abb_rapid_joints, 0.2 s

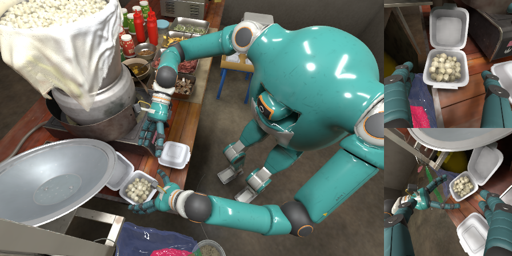R joints 52 61 -20 125 55 -60 158, 551 -139 182, 60 51 -61, 8 -80 -59, 122, tips 0 -70 145, 12 69 147, -12 69 147. L joints 64 20 -24 84 -126 61 -116, 620 -56 71, 36 -70 -61, -89 -45 -1, 126, tips 0 75 145, 12 -74 147, -12 -74 147. Torso joints 386. Camera 631 192 736, -35 -47 -81, -83 56 4
T_ROB_R: MoveAbsJ [52.5,61.1,-20.5,125.2,55.3,-60.4,157.7], vmax, fine, tool0;
T_ROB_R: g_MoveTo 121.8;
T_ROB_R: Set_thumb [0.0,-70.2,145.4];
T_ROB_R: Set_index [11.5,68.7,146.6];
T_ROB_R: Set_middle [-11.5,68.7,146.6];
T_ROB_L: MoveAbsJ [63.8,20.4,-23.7,84.0,-126.1,60.7,-115.8], vmax, fine, tool0;
T_ROB_L: g_MoveTo 126.1;
T_ROB_L: Set_thumb [0.0,75.1,145.5];
T_ROB_L: Set_index [11.5,-74.1,146.5];
T_ROB_L: Set_middle [-11.5,-74.1,146.5];
Set_torso [386.3];

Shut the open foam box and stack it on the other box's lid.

T_ROB_R: g_MoveTo 122.2;
T_ROB_R: Set_thumb [0.0,-70.4,145.3];
T_ROB_R: Set_index [11.5,68.5,146.8];
T_ROB_R: Set_middle [-11.5,68.5,146.8];
T_ROB_L: MoveAbsJ [64.2,18.7,-24.7,79.8,-126.6,57.6,-117.5], vmax, fine, tool0;
